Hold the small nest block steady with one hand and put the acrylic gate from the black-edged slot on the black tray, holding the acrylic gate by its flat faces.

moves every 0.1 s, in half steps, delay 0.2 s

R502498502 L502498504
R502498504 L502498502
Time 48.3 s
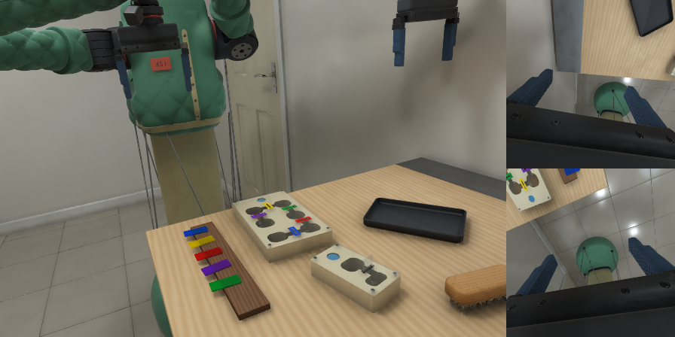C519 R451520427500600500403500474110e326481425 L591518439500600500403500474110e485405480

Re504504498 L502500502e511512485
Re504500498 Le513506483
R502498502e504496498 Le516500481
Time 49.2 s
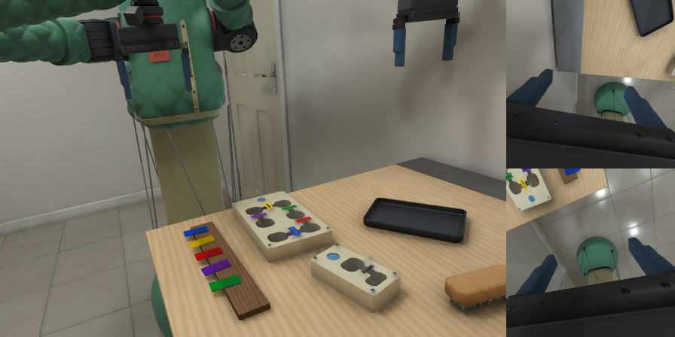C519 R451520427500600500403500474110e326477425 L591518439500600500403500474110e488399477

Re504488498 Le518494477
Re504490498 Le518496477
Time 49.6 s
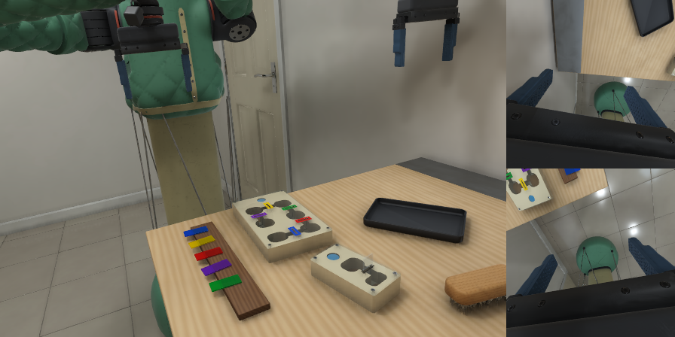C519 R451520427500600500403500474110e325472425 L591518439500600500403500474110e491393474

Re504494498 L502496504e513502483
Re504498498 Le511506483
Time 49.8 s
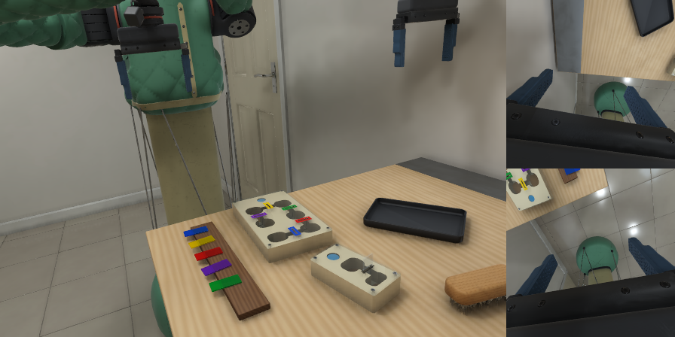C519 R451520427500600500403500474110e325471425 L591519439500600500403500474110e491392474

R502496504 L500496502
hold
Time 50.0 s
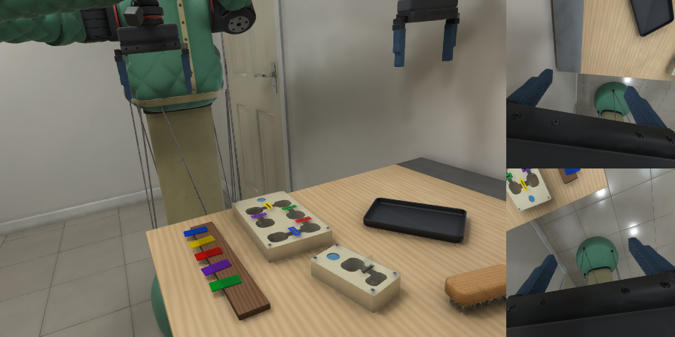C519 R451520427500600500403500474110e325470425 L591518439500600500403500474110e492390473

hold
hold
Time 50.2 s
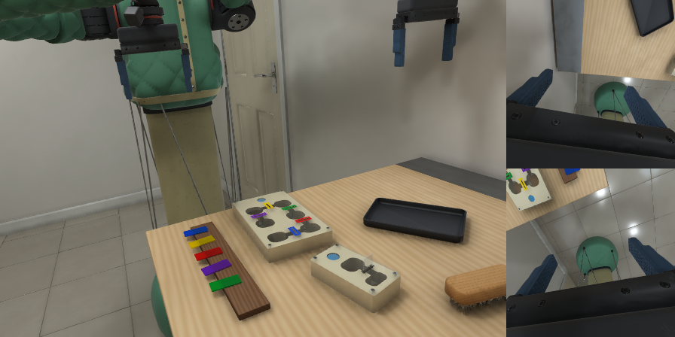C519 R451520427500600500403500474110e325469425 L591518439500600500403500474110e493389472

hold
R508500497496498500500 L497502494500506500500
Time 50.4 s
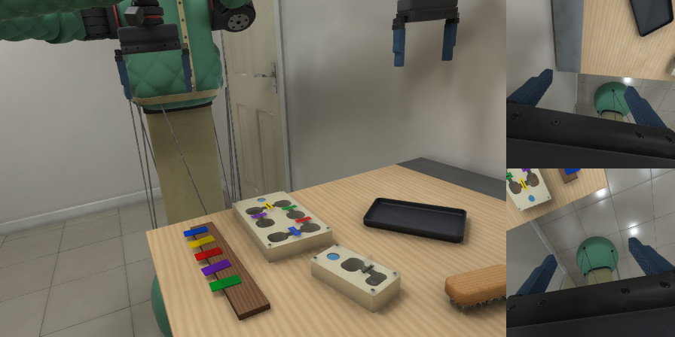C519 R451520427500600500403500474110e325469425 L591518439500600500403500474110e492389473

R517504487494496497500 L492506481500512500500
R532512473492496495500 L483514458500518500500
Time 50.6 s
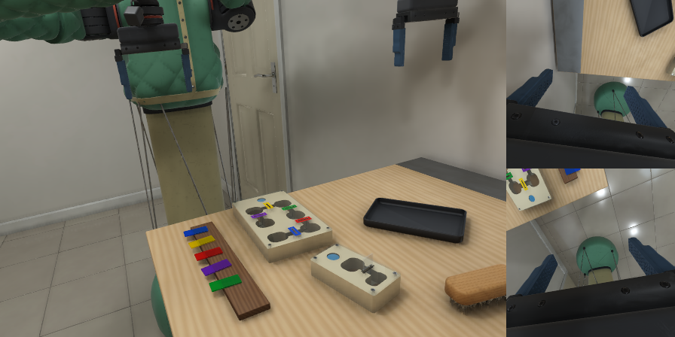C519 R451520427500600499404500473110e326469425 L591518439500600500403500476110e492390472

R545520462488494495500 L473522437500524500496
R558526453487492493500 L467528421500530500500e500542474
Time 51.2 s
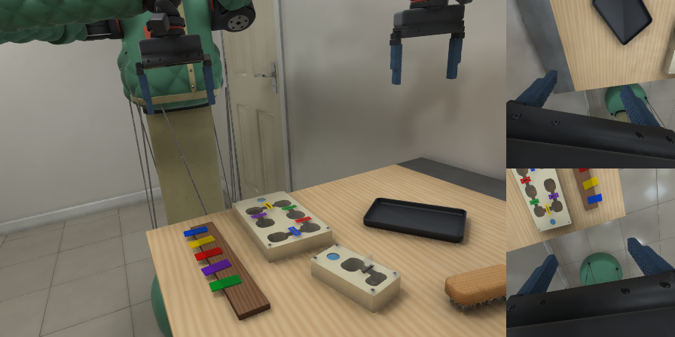C519 R466528413506599488406502467107e335473422 L582526418500600500400500502097e490396468

R565528445487492493497 L455528416498530500490e503558470
R567528444485492493500 L449526415498530500500e504556472
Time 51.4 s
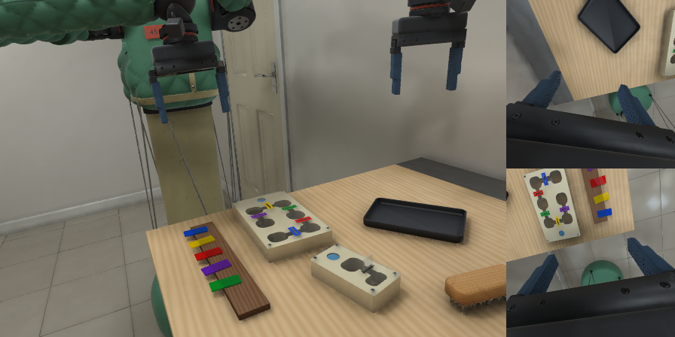C519 R474532405510598482407502463107e343475420 L576531406500600500401500515087e488403464

R567528444485492493500 L449526417498528500491e503562470
R567528446485492493500 L447524417498528500500e501566470
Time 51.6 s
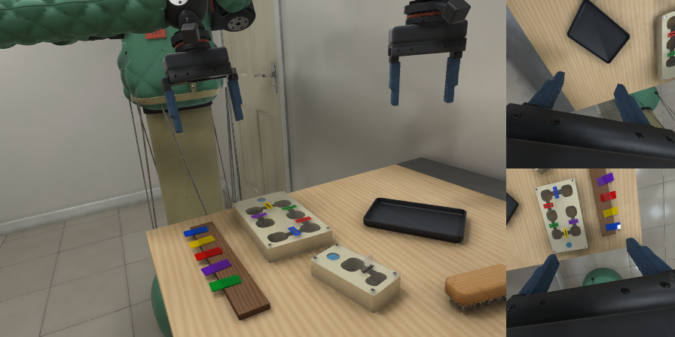C519 R480535400512597479408503461104e346476420 L572533398500600501403500524077e488405463

R565528445485492493496 L445522419500530500490
R565528447485492493500 L443522421500530500500
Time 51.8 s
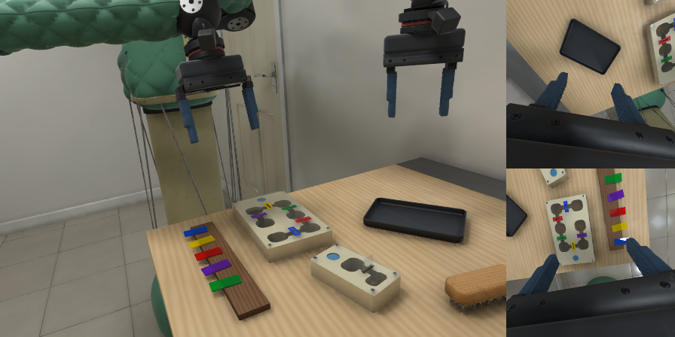C519 R487538393515595474409503458104e352478419 L565536389500600500406500535068e486409461

R565528447485492491500 L440522423498528500490
R563532447485492491500 L438520422498528502500
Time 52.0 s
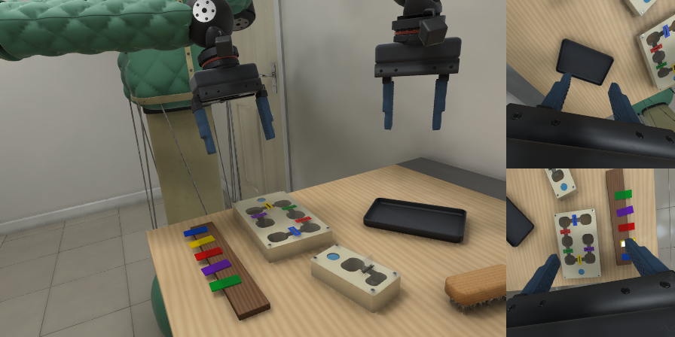C519 R494542387518593469411503455100e358480418 L559539380500600501411500545058e485414459

R561536447485492493496 L436522424498528502491e496590472
R561540449485492493500 L440528427498530500500e489608469
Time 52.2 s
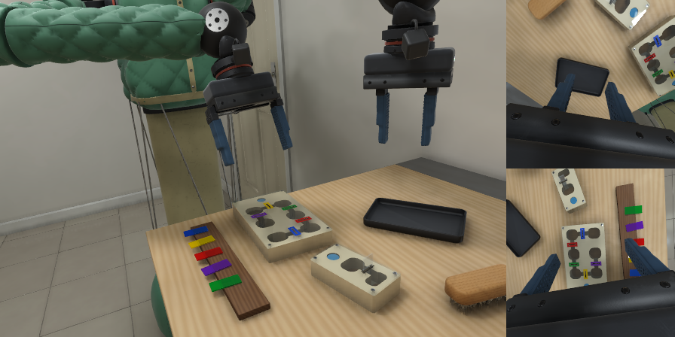C519 R503546379523591464413503451100e366483418 L550542368500600501418499557048e482422456

R556544453487492493500 L440534431498530500496e494612471
R548548460487492493500 L447542439498528500500
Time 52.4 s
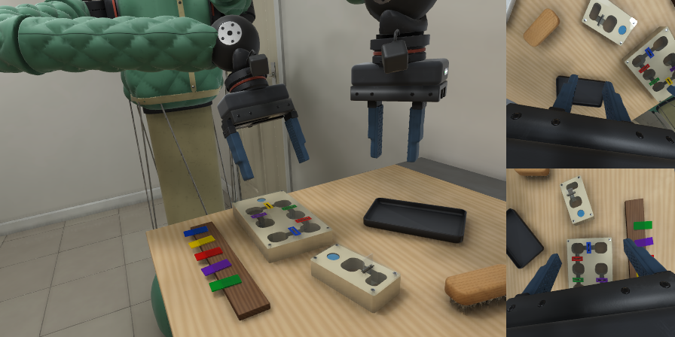C519 R508550375525589461414502449096e369485418 L545545362500600501423499564039e481425455

R539546465485492493500 L458546452498526500500e522604478
R526538476485492493500 L474542472498518500500e522596482
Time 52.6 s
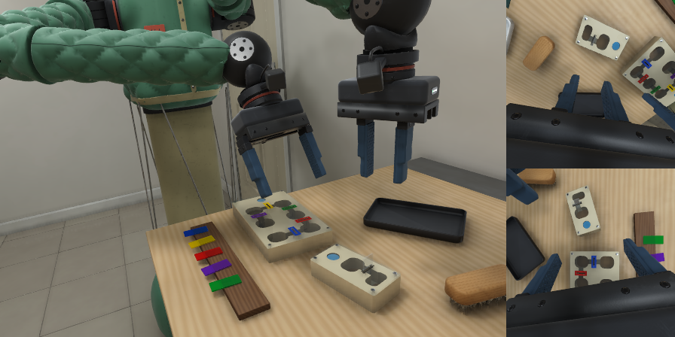C519 R513555369529586458416502446096e374488419 L539549354500600500431500572035e478434453

R519530488487492493500 L485538487498512500500e525582486
R511520493490494495500 L494528496e529568490
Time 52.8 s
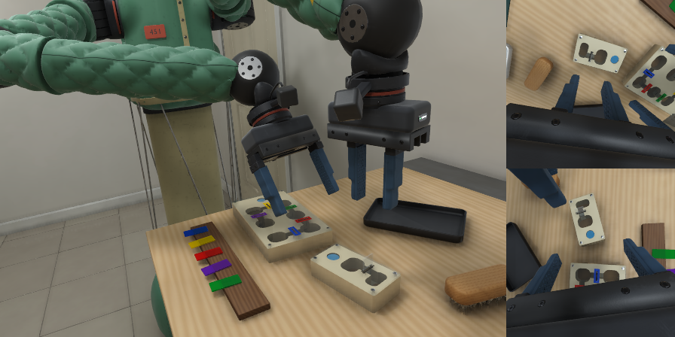C519 R517561365532583454417501444096e378491420 L535555349500600501438500578035e477442451

R504510496494496497500 L500514500
R502506500496498498500 L502508504
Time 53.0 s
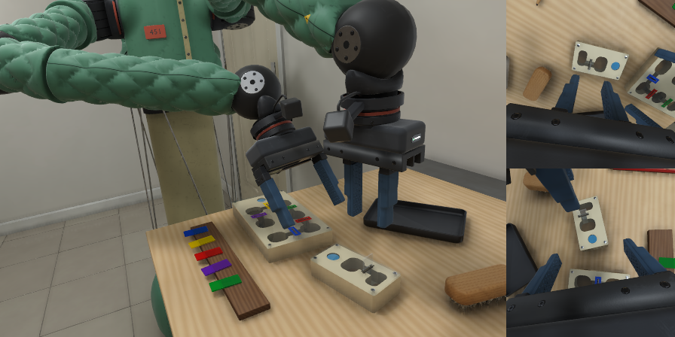C519 R519564363535580451419500441096e379495420 L533559348500600500441500580035e477448450

hold
hold
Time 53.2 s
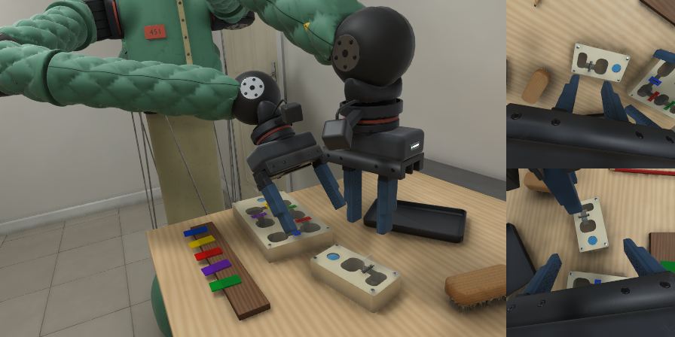C519 R519565363536579451420500440096e379495421 L533561348500600500440500580035e477449450

hold
hold
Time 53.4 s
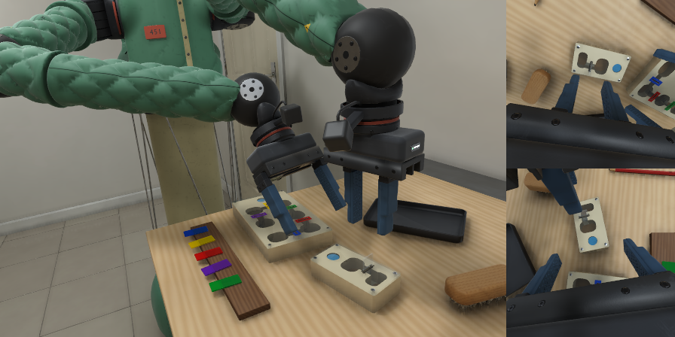C519 R519565363537579450420500441096e378496421 L533561348500600500440500580035e477450450

hold
R501494506
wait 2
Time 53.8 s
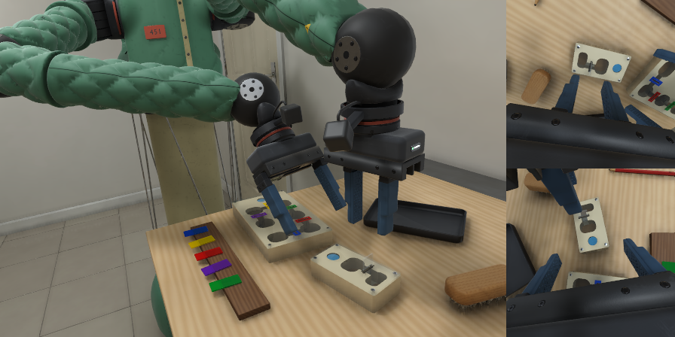C519 R519565363537579450420500441096e378496421 L533561348500600500440500580035e477450450

hold
R502512496 L498508502
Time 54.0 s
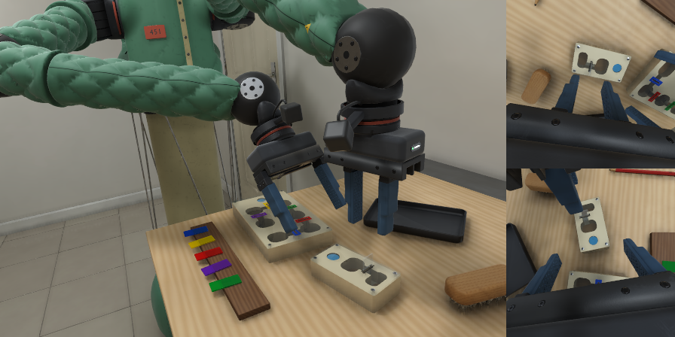C519 R519565364537579450420500441096e378496421 L533561348500600500440500580035e477450450

R503526490 L496524500
R505538484 L496538500
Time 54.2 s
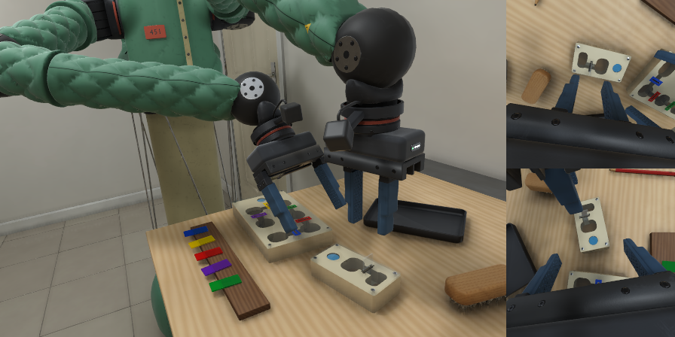C519 R519565363537579450420500441096e378496421 L533561348500600500440500580035e477450450

R510544483500500500491 L496544500500500502493
R511546485 L498542502
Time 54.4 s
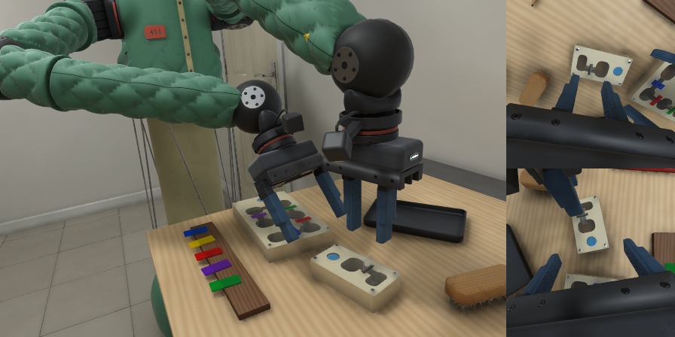C519 R520569362537579450420500441096e379497421 L533565347500600500440500580035e478452450

R511540487500498500484 L500536502500500500487e525578494
R509526491 L500522504e524572496
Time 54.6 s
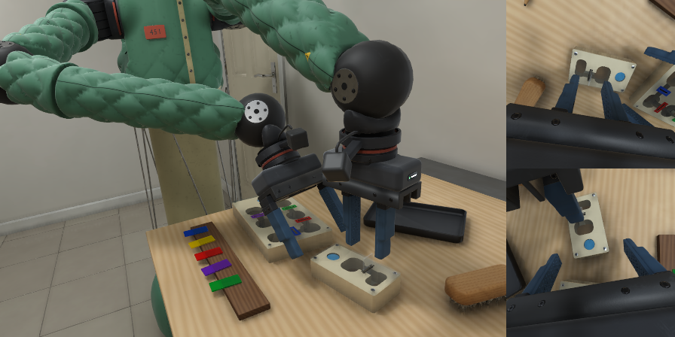C519 R521575359537579451420500441096e382500422 L532570347499600500440500580035e479456450

R506514497 L496512504e528556498
L500502504
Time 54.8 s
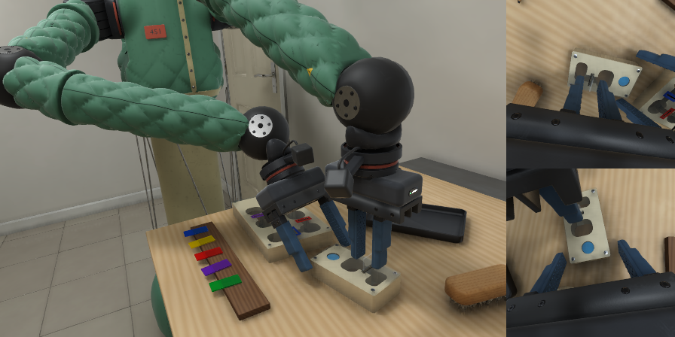C519 R522580357537579451420500440080e385503423 L532575347500600501440499580022e478462449

hold
L500494502
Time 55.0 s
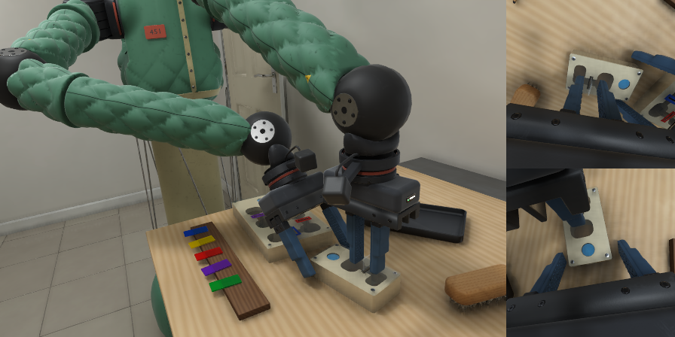C519 R522581357537579451420500440080e385504423 L532576347500600500440500580022e478463449

R500498502500502500473
hold
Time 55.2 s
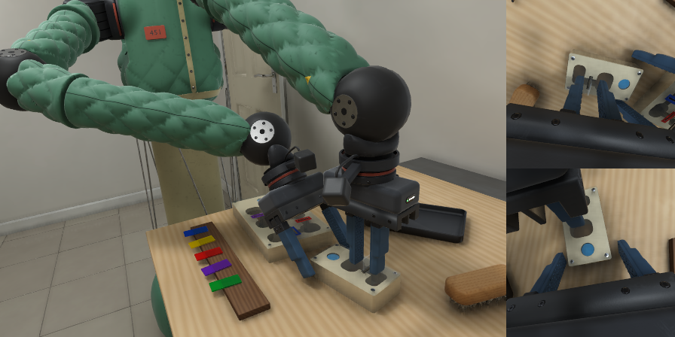C519 R522581357537579451420500440080e385503423 L532576347500600500440500580022e478462449

hold
hold
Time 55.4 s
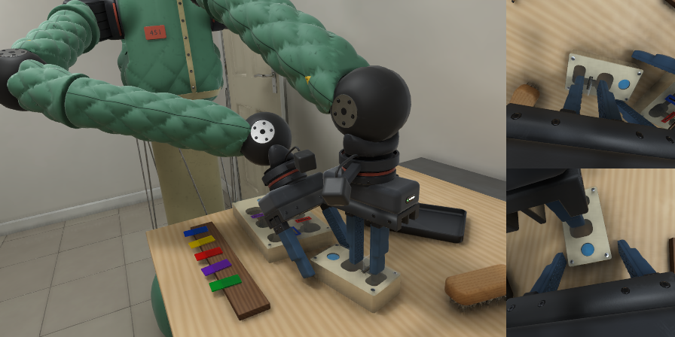C519 R522581357537579451420500440072e386504423 L532576347500600500440500580022e479462449

hold
hold
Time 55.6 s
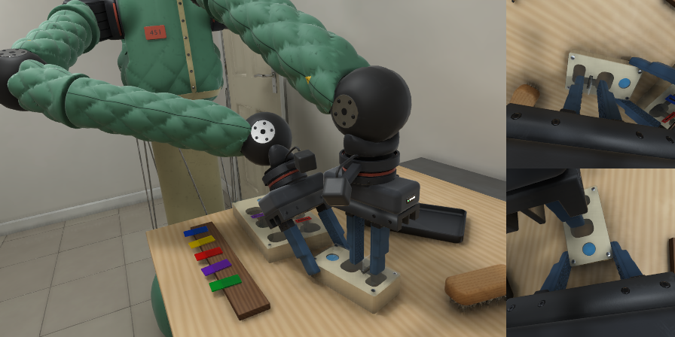C519 R522581357537579451420500441060e386504423 L532576347500600500440500580022e479463449

L500496502500500500491
L500496502500500500478
hold
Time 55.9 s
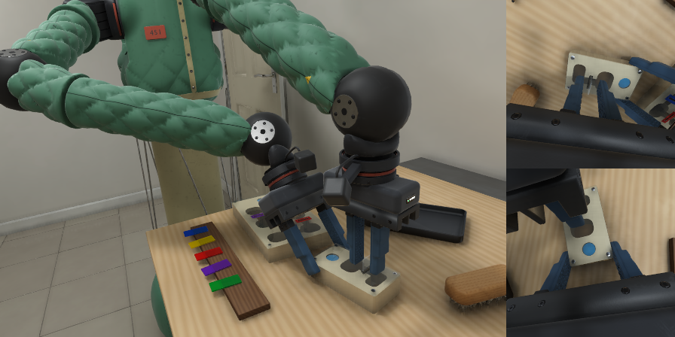C519 R522581357537579451420500441060e386504423 L532576347500600500440500580022e479463449

L500496504
L500492504
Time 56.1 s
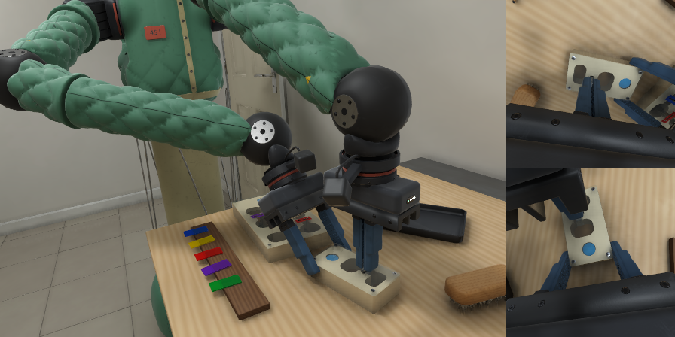C519 R522581357537579451420500441060e386504423 L532576347500600500440500580001e479463449

L500488504
L500478504
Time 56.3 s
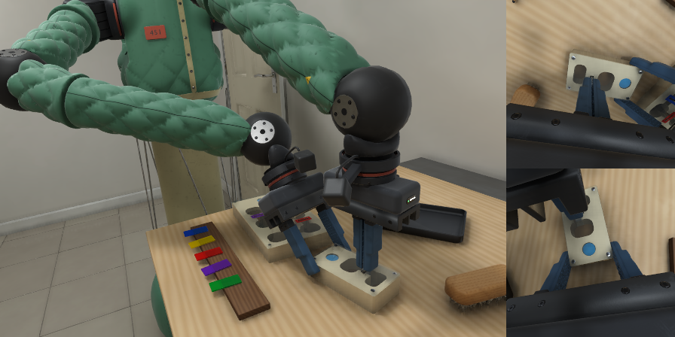C519 R522581357537579451420500440060e386504423 L532576347500600500440500580001e479463449

L500470504
L500462504
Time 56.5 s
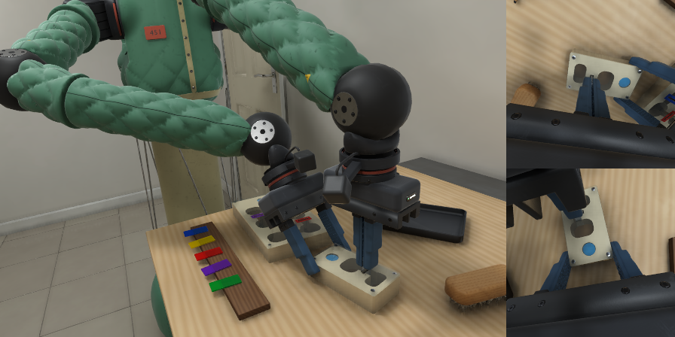C519 R522581357537579451420500440060e385504423 L532574347500600500440500580001e478461449

L500460504
L500464502
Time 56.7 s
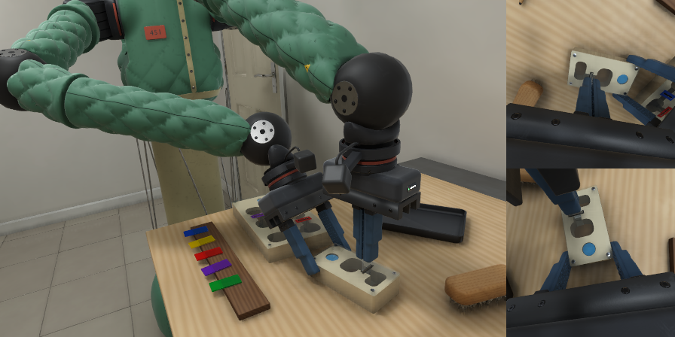C519 R522581357537579451420500440060e385504423 L532571347500600500440500580001e478460449

R502498502 L500474502e536514497
L502486504
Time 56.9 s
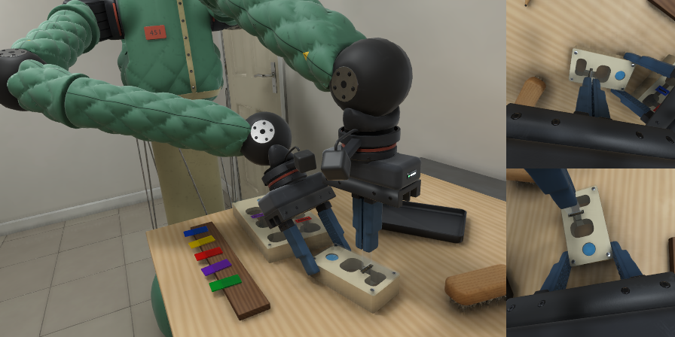C519 R522581357537579451420500441060e386504423 L532567347500600500440500580001e477458450

hold
hold
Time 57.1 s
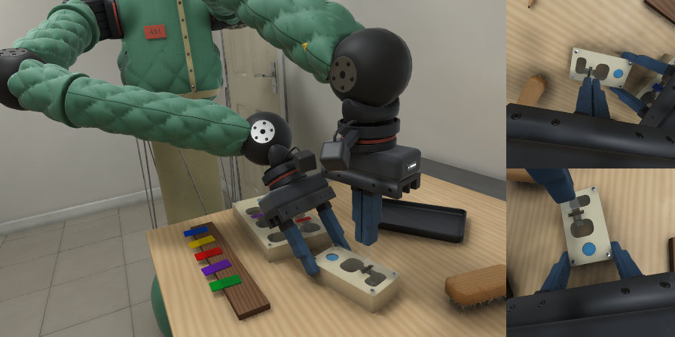C519 R522581357537579451420500441060e386503423 L532565347500600500440500580001e477454450

hold
hold
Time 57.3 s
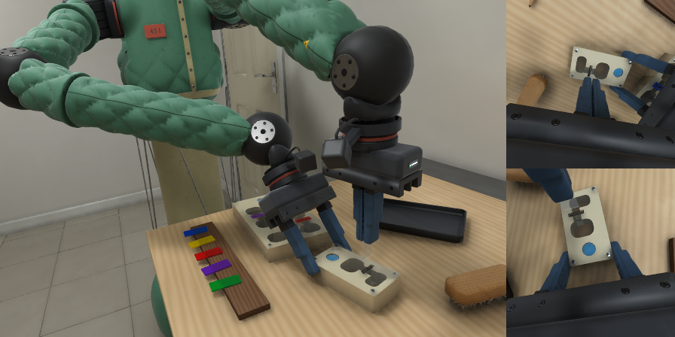C519 R522581357537579451420500441060e386503423 L532565347500600501440500580001e477454450

L500496502
L502494504
L505492508
L511488517
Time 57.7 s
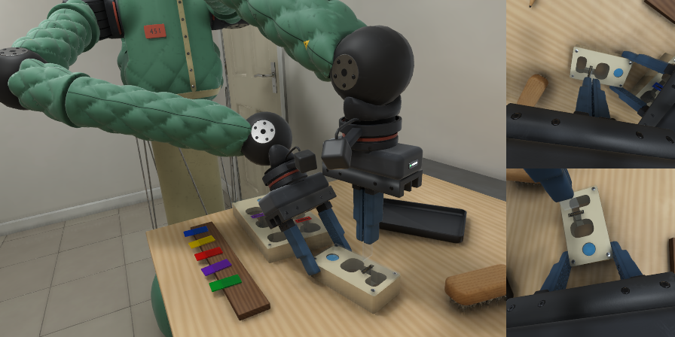C519 R522581357537579451420500441060e386503423 L532565347500600500440500580001e477454450

L518486526
L527484534500502500500
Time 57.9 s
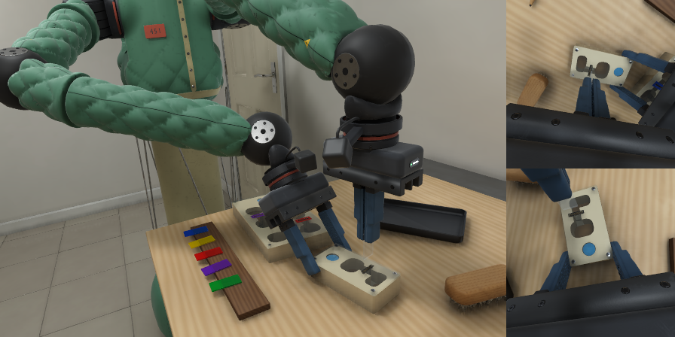C519 R522581357537579451420500441060e386503423 L533565348500600500440500580001e477453450

L532486543506506503500
L536488547512512503500
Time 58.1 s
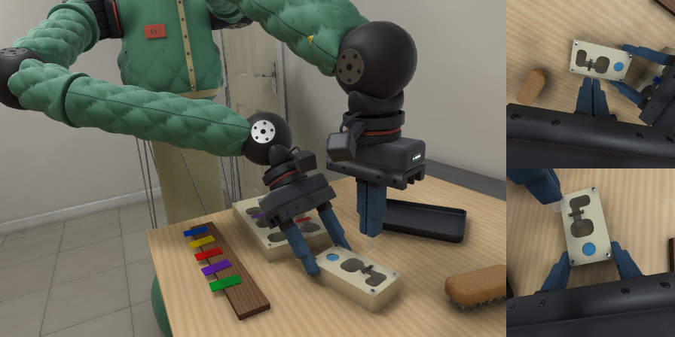C519 R522581357537579451420500441060e386503423 L535564350500600500440500580001e477451450

L538490549518520504500
L536494551524524506500
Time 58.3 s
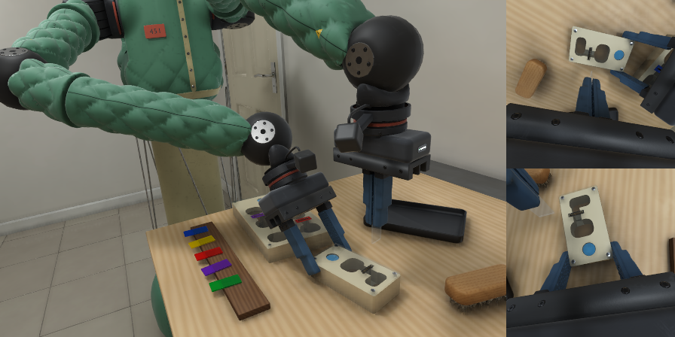C519 R522581357537579451420500441060e386503423 L538563354499600502442498581001e477449450

L536496553526524506500
L538496551524524504500
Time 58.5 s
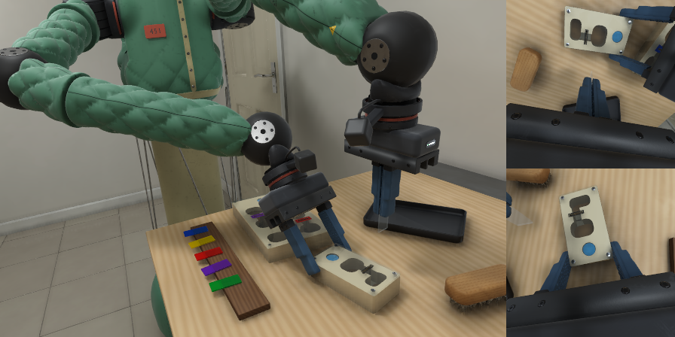C519 R522581357537579451420500441060e386503423 L543562359499600508448492585001e479448450

L536496551522524504500e557540495
L538498553524524506500e548552498
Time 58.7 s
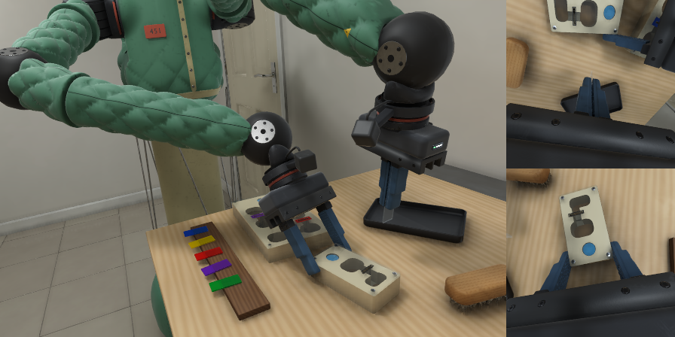C519 R522581357537579451420500441060e386503423 L547562365498598519457482588001e483450450

L540496552524524506500e539568495
L536502551526526506500
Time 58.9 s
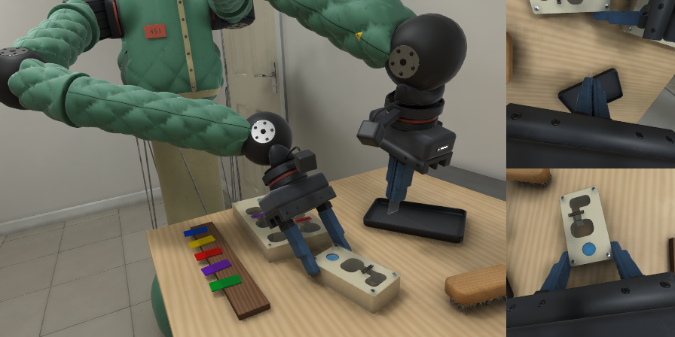C519 R522581357537579451420500441060e386503423 L551562370498596527465474590001e485450450

L536508549526526506500
L532516545524524504500
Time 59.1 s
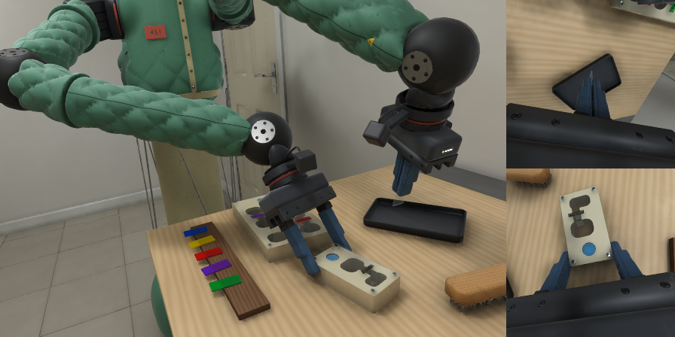C519 R522581357537579451420500441060e386504423 L555562375499594535474466590001e487454449

L529522541524524504500
L523526534524526506500
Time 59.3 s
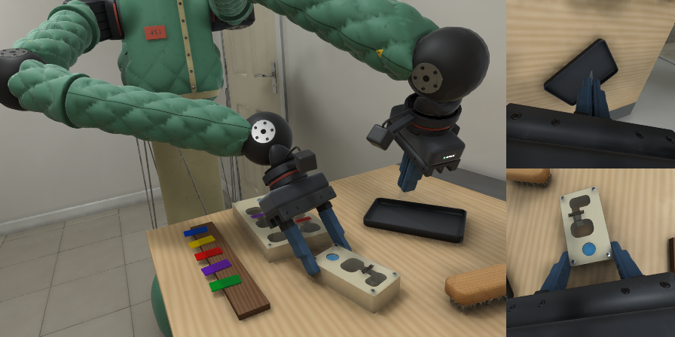C519 R522581357537579451420500441060e386504423 L560563382502589546486454588001e490459449

L518528526522524506500
L512530521522524504500
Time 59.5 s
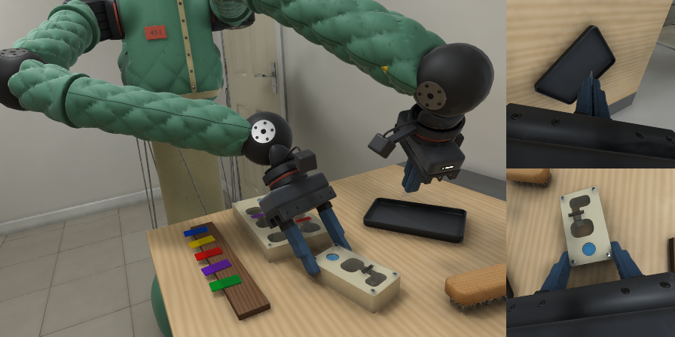C519 R522581357537579451420500441060e386504423 L563566385504585552493448585001e491462449

L509526517522524504500
L505524512520520504500
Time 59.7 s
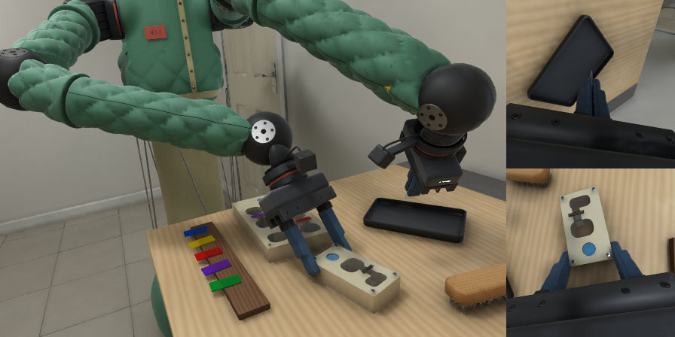C519 R522581357537579451420500441060e386504423 L565569387508580559503441580001e493468449

L503520510514514503500
L501514508
